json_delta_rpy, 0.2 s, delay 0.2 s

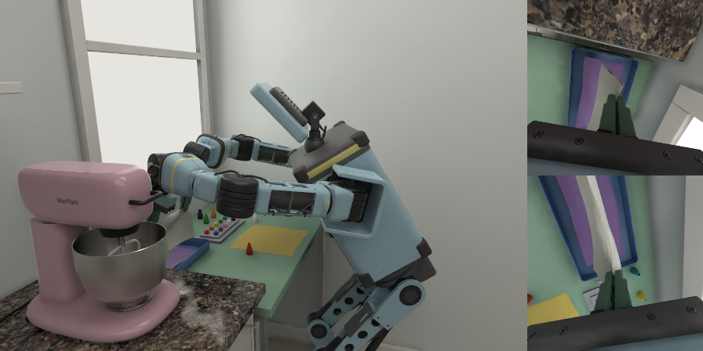R 594 -12 180, 30 -11 -95, 89 -32 32, 3. L 661 165 181, 30 -11 -95, 89 -33 32, 2. Base. Camera 292 1292 609, 1 -97 -24, -100 0 -3

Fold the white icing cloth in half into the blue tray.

{"right": {"position": {"x": 20.3, "y": -7.7, "z": -0.6}, "rotation": {"roll": -0.2, "pitch": -1.5, "yaw": 0.0}, "grip": 0.05}, "left": {"position": {"x": 20.5, "y": -7.7, "z": -0.2}, "rotation": {"roll": -0.5, "pitch": -1.8, "yaw": 0.0}, "grip": 0.00}}
